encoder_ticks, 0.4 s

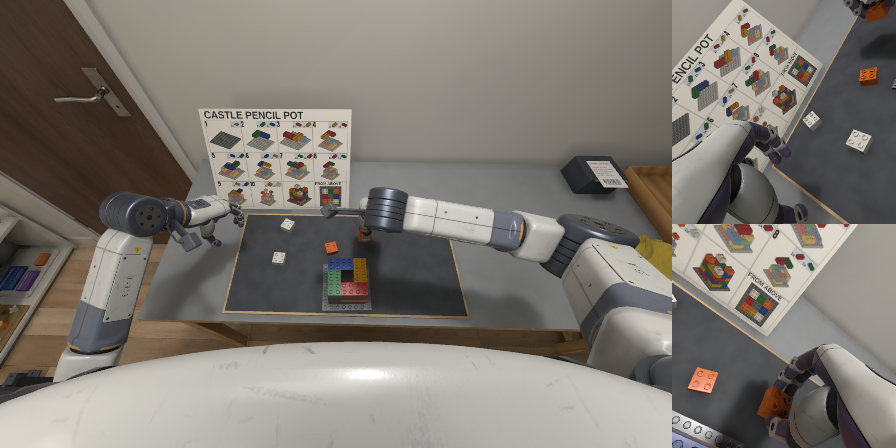R joints 51 35 -79 117 27 -89 82, 458 -84 119, -12 1 -99, 99 -6 -12, 26, tips 15 26 124, 23 67 126, 6 67 125, -10 42 56, -22 41 51. L joints -1 31 2 121 -133 81 162, 451 261 141, 0 0 -100, -82 57 -1, 54, tips 15 -12 125, 24 -81 125, 6 -81 125, -10 -40 66, -22 -39 60. Torso joints 760. Base. Head -1 58. Camera 119 -1 697, 53 -1 -85, -2 -100 0
2630,2447,1144,3384,2353,1040,2979,26,15,26,124,23,67,126,6,67,125,-10,42,56,-22,41,51,2039,2397,2073,3422,530,2969,3895,54,15,-12,125,24,-81,125,6,-81,125,-10,-40,66,-22,-39,60,760,0,0,2048,2035,2707

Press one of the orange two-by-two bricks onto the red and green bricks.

2575,2441,1065,3579,2213,895,3086,11,17,49,116,22,54,122,5,57,121,-11,42,56,-21,42,51,2040,2397,2073,3423,530,2970,3896,54,15,-12,125,24,-81,125,6,-81,126,-10,-40,66,-21,-39,59,759,0,0,2048,2035,2706
